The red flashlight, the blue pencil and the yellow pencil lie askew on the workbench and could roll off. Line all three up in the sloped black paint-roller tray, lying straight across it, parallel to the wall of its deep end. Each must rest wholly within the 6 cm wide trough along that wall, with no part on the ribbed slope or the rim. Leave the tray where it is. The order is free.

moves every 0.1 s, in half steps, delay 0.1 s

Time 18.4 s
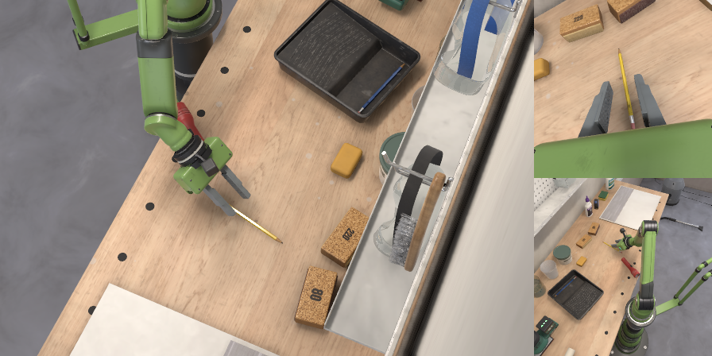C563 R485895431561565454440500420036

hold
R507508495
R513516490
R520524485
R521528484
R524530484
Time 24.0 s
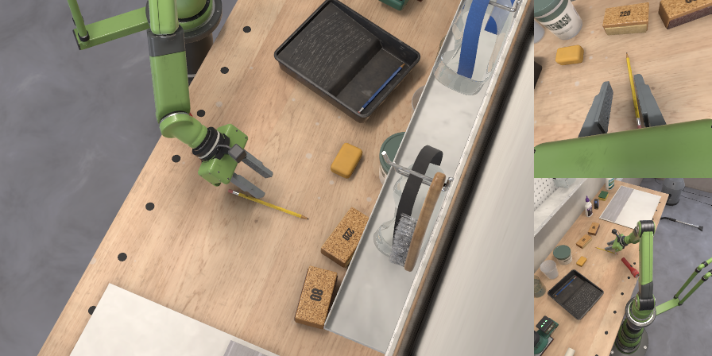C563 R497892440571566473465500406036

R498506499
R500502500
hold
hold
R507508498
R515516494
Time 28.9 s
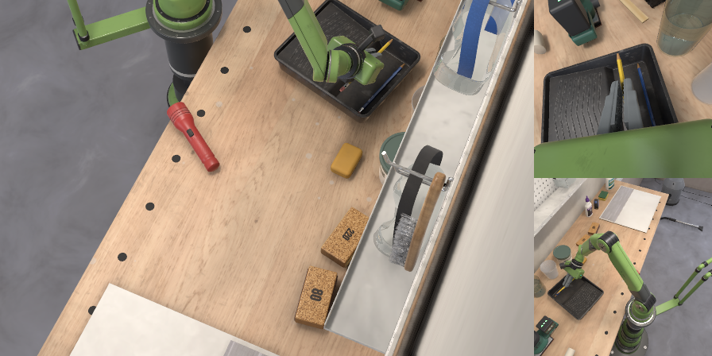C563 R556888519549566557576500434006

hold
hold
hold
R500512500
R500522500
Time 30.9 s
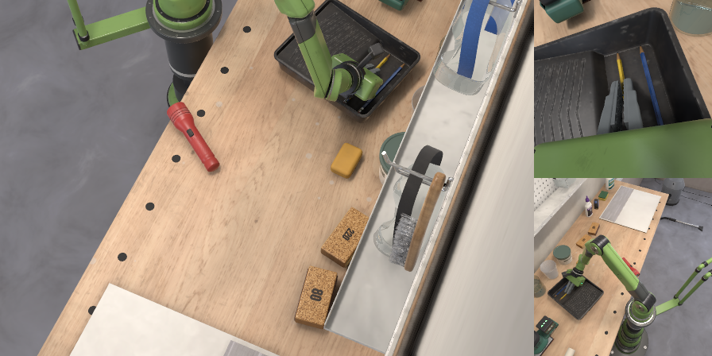C563 R556905520549566557576500435007

R500502500
R500502503499500502497
R500502503499500502493
hold
R500500500500500500507
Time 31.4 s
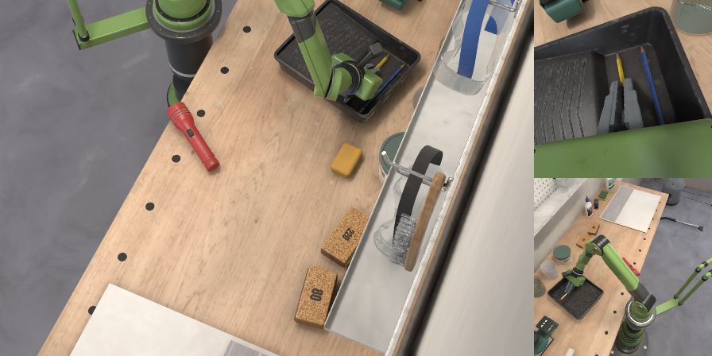C563 R556905520548567557576500435006

hold
hold
hold
hold
hold
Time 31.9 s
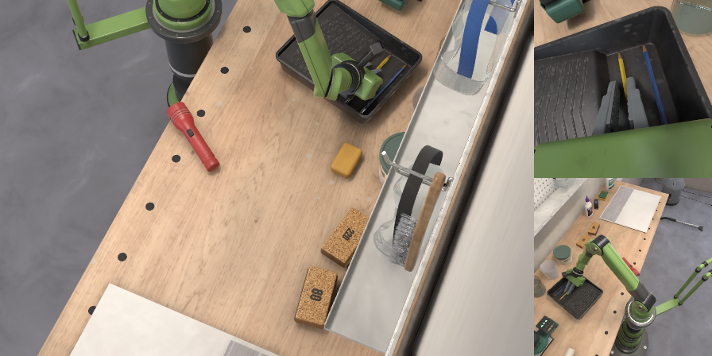C563 R556905520548566557576500435014

hold
hold
hold
R501496498
R501486498
R504464498
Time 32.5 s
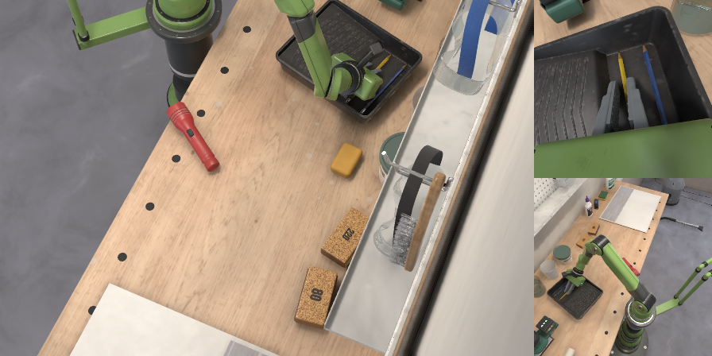C563 R556905520548567557576500435014

R505442497
R504422495500502500500
R499412492500504500500
R485414477499512502500
R473426457498522506540
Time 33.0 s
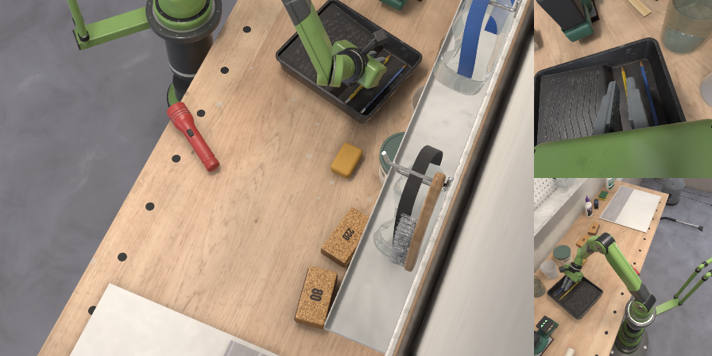C563 R557891519549567556575500434014

R457450433498536509540
R443472416497546510540
R432488407495552512540
R425496406497556513529
R417500409497556513500
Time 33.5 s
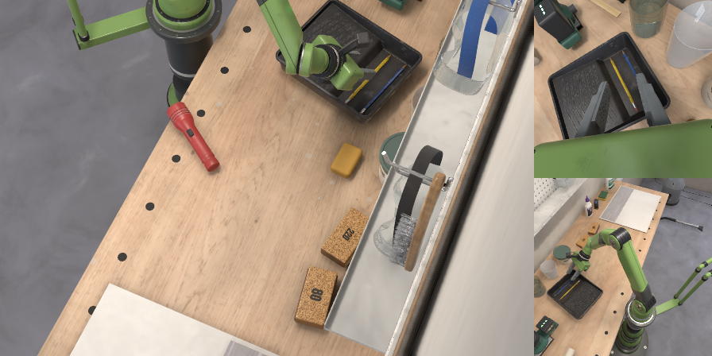C563 R546879503559572538552502415049

R410502414497556513500
R407502422497556513500
R401504428498558512500
R396502434500558513500
R391504440500558513500
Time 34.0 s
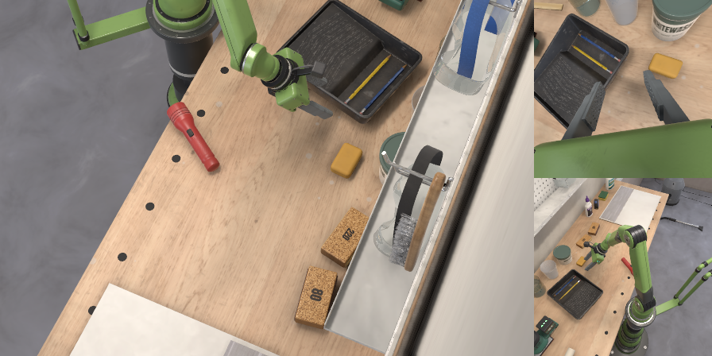C563 R522879481562579505502504400064

R386504449501558511500
R381504458499560510500
R379504467499560510500
R379504477500560513500
R375506484501560511500
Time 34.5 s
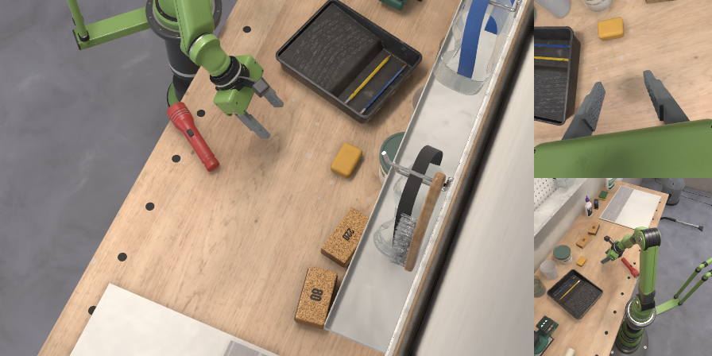C563 R497880471552583480459503409064

R377506494501560511500
R382510503501556508500
R391516508501552508500
R413524510501542508500
R439526511501530508500
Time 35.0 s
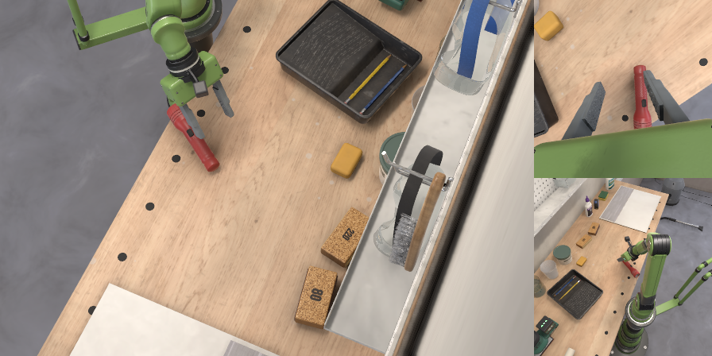C563 R469881470532586460422500438064

R467522509
R485516506502506504500
hold
hold
hold
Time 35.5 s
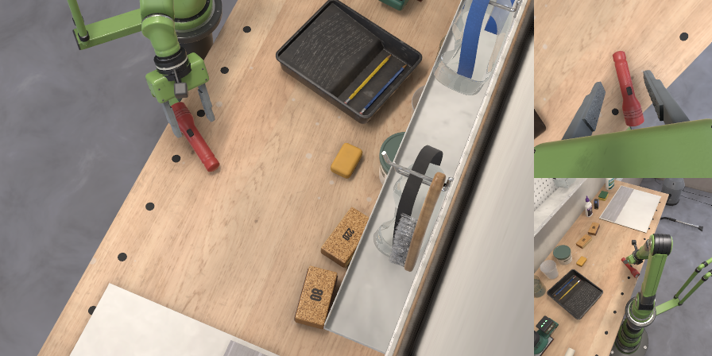C563 R460886472522587457414497449064

R503510497
R504520495
R505532494504498501500
R504538495507498501500
R504542493508498499500
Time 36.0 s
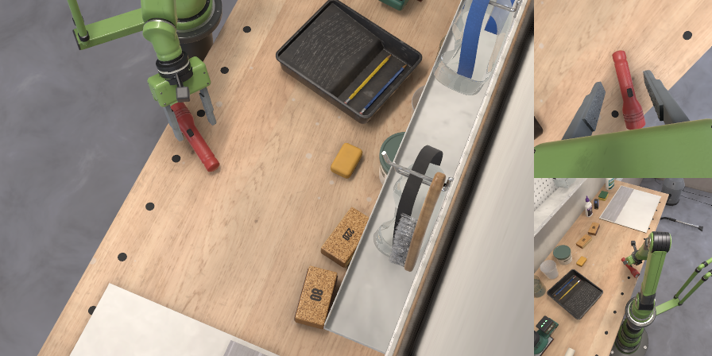C563 R461889471522588458414497449064

R505544494506498500500
R506542490504498501500
R507540488503498500491
R509534486
R506528490500500500482
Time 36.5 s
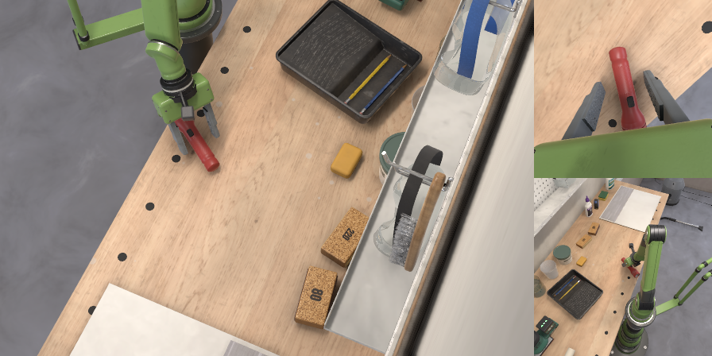C563 R462899469523590463415500447064

R505520491
R502514494
hold
hold
hold
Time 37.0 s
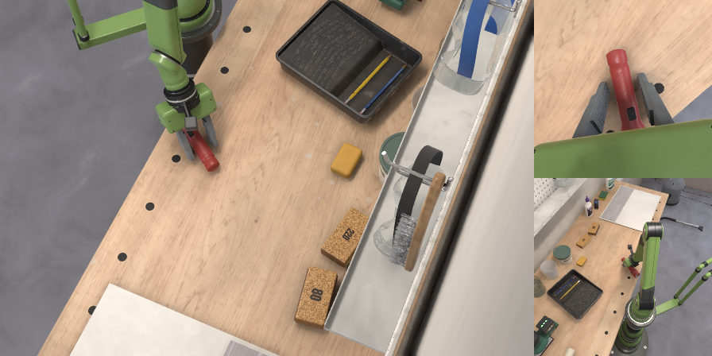C563 R463904467523590463415499447046

R500500500500500500460
R500500500500500500460
R500500500500500500460
R500500500500500500462
hold
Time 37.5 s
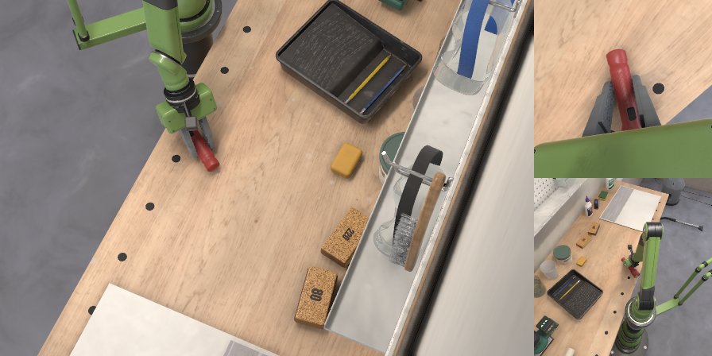C563 R463904467523590463415499447030

hold
hold
hold
R500494500
R502486501
R503468500
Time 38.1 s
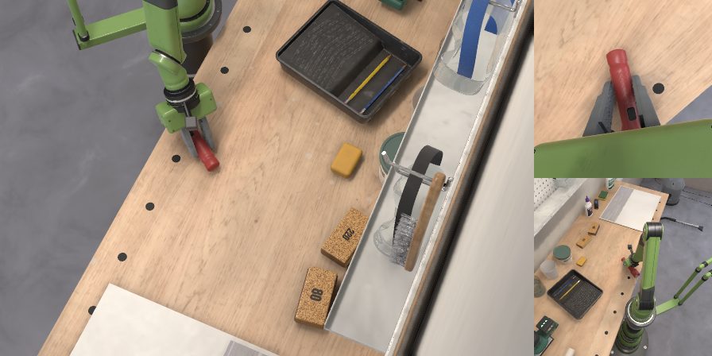C563 R464903467523590463415500447029

R507448504497496500500
R522428508494490500500
R541420516491480498500
R569422527493466496500
R592434540497454497500
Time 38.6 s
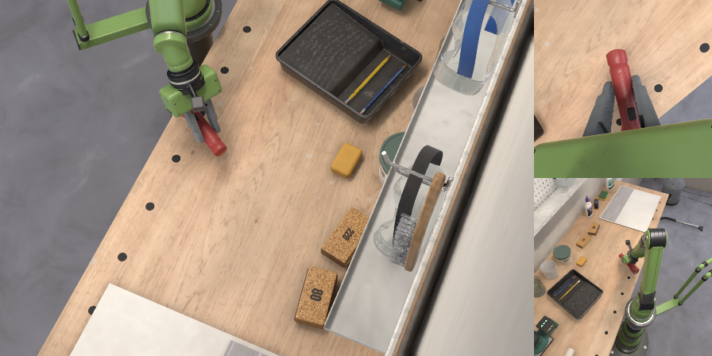C563 R469889469527588461420497440029

R605456552504444501500
R609476557510440503500
R609492557509438505500
R610498556506440502500
R610500556503440500500
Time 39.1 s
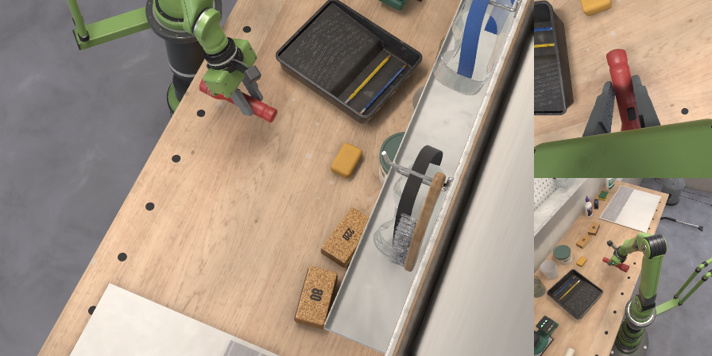C563 R494881481539590479455498410029

R608500554501440498500
R608500554501440498500
R607500556501440498500
R607500556503440500500
R607500556503440500500
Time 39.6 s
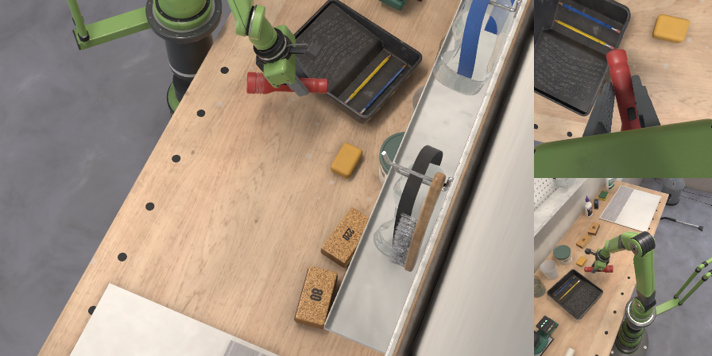C563 R519881494544590500503499400029

R606500555501440498500
R604500553501440498500
R603502555500440500500
R601504554500442500500
R598512551501444498500
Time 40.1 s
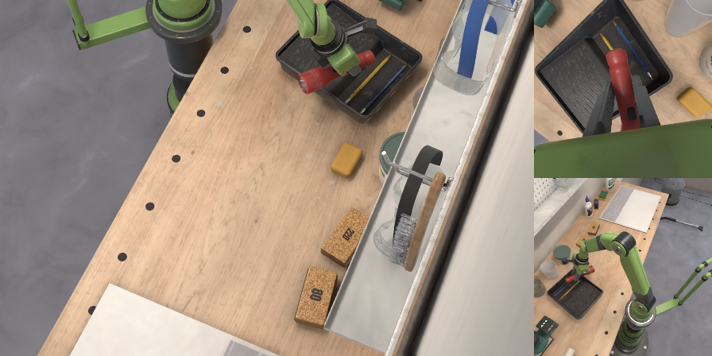C563 R544881507537590521550500413029

R589522546501448498500
R567530535501460498500
R546532526501472498500
R524524512501486498500
R512516505
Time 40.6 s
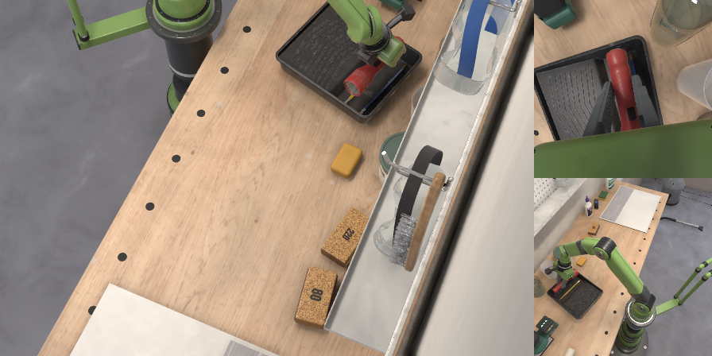C563 R560887516528590533576500435029

hold
hold
hold
R500510500
R500520500
R499532502
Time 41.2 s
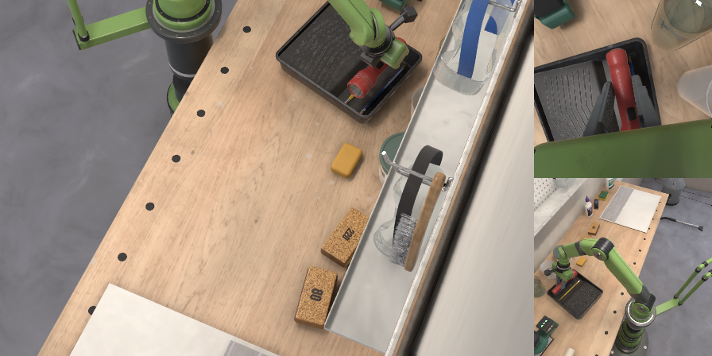C563 R561889516528590534577500436029

R497536500500502500500
R497540500
R497540500501502498500
R499536502
R500532500500500500500
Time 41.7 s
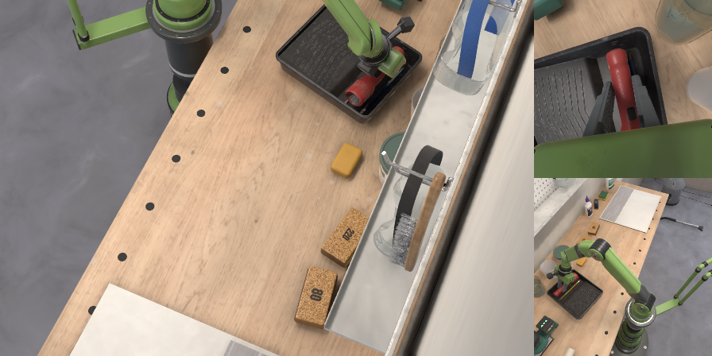C563 R561898517529589534576500435029

R501524498
R500516500
hold
hold
R500500500
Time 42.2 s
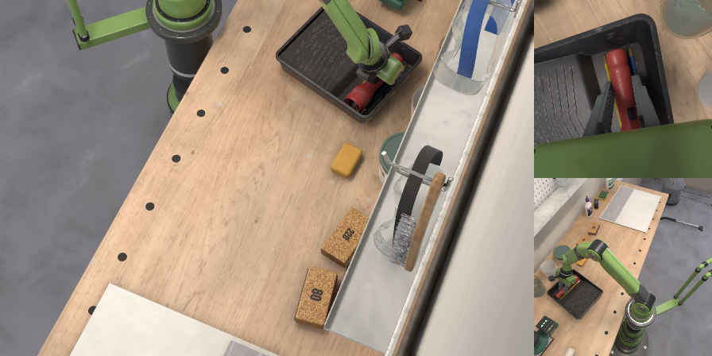C563 R561903517529589534576500435029

hold
hold
R500500500500500500510
R500500500500500500509
hold
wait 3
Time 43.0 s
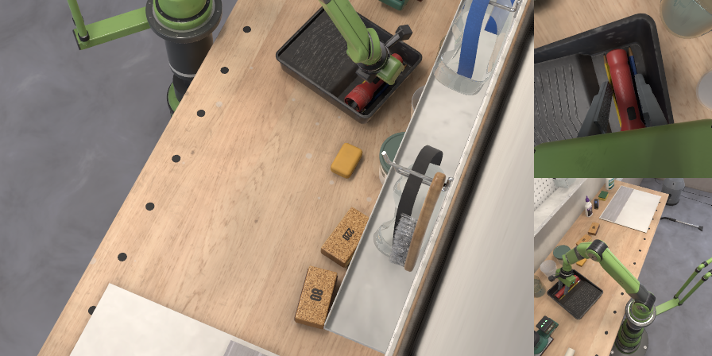C563 R561903517529590534576500435038

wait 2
R500496500
R500490500
R500472500
R500452500
R498430499
R497416495
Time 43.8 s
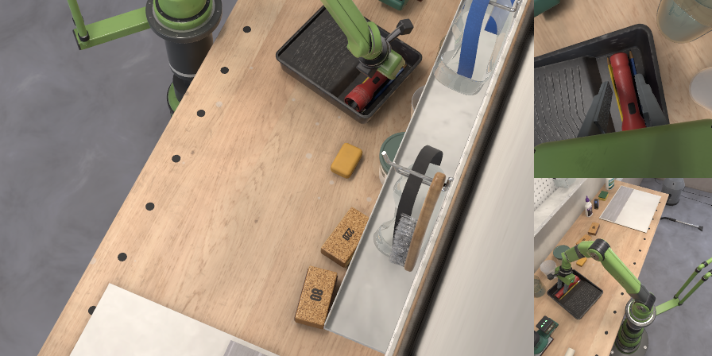C563 R561897517529590534576500435038

R492410488
R487414484500500500532
R486430483
R486448486
R491470489
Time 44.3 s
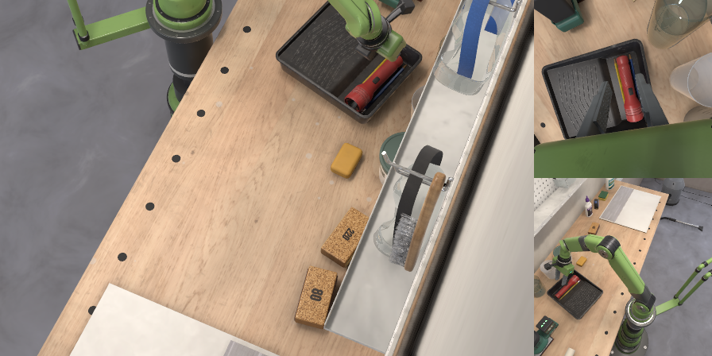C563 R559877514529590533576499435044

R495486493
hold
hold
R500500500
hold
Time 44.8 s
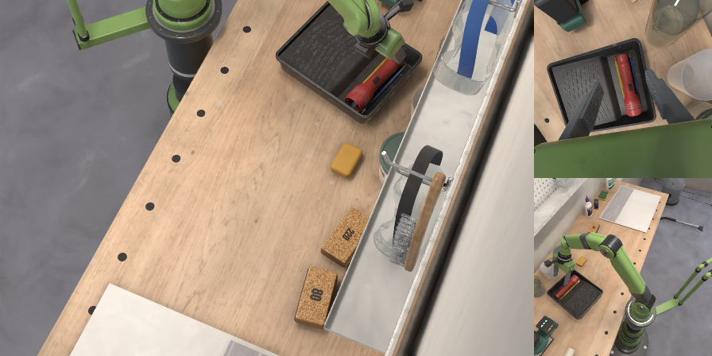C563 R558874512529590534576500435070

hold
hold
hold
hold
hold
